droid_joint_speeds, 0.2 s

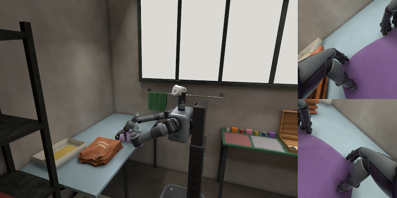R joints 46 43 -51 85 39 -58 43, 696 -163 816, -1 3 -100, 99 14 0, 86, tips 16 -4 124, 28 96 125, 6 100 124, -17 94 121. L joints 56 30 -66 85 26 -74 81, 663 27 818, 1 -3 -100, -98 -19 -1, 74, tips 16 -4 126, 28 -94 127, 6 -94 125, -17 -95 121. Torso joints 600. Base. Camera -263 1351 1680, 40 -88 -26, -91 -42 -1

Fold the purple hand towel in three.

[-0.02, 0.02, 0.01, 0.04, 0.00, -0.01, 0.01, 0.40, 0.003, 0.057, -0.001, -0.002, -0.031, 0.002, 0.000, -0.016, 0.000, 0.001, -0.005, 0.000, -0.01, 0.01, 0.00, 0.04, -0.01, -0.02, 0.01, 0.38, -0.001, -0.006, -0.003, 0.000, 0.006, 0.000, 0.000, 0.007, 0.000, 0.002, 0.006, 0.000, 0.000, 0.000, 0.000, 0.00]
